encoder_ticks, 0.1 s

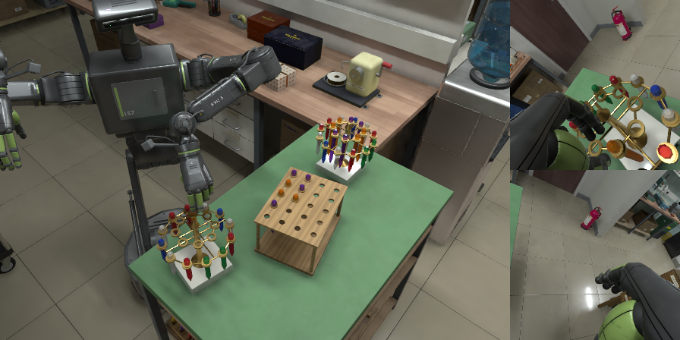R joints 129 68 -82 114 -85 98 -134, 397 -300 414, -1 1 -100, 100 0 -1, 96, tips 15 -12 123, 21 106 124, 4 106 125, -13 107 122, -28 104 102. L joints 122 31 -117 108 75 -67 87, 519 108 230, 0 -1 -100, -99 -11 0, 23, tips 15 -28 125, 24 -66 126, 6 -66 126, -10 -40 66, -21 -39 59. Torso joints 461. Base. Camera 1297 84 1067, -71 18 -68, 25 97 0
3513,2826,1110,3341,1077,3166,523,96,15,-12,123,21,106,124,4,106,125,-13,107,122,-28,104,102,3434,2404,715,3280,2898,1287,3038,23,15,-28,125,24,-66,126,6,-66,126,-10,-40,66,-21,-39,59,461,0,0,2048

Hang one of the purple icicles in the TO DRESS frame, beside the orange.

3514,2824,1110,3340,1077,3167,523,96,15,-12,123,21,106,124,4,106,125,-13,107,122,-28,104,102,3454,2464,707,3295,2906,1287,2995,23,15,-27,125,24,-66,126,6,-66,126,-10,-40,65,-21,-39,58,460,0,0,2048
